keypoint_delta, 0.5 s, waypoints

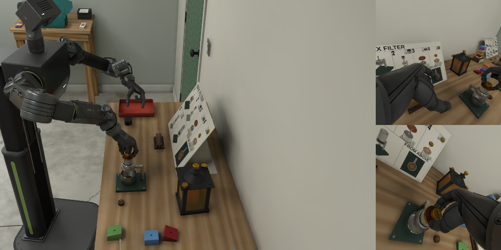R -187 928 1143, -3 100 0, 98 3 -17, 28, tips 12 19 104, 20 60 105, 5 60 106, -8 35 49, -18 34 44. L -183 844 1391, -6 71 -70, -100 0 8, 37, tips 12 -5 105, 13 -73 106, 6 -37 62, -8 -33 55, -18 -32 50. Base. Camera 1096, 4 56 83, 100 -7 0

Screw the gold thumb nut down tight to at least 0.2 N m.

R499499497525500454485498539t501499500i500500500m500500500r500499503l501499505 L500500500505500500496500501t500500500i500500500m500500500r500500500l500500500 B500500499
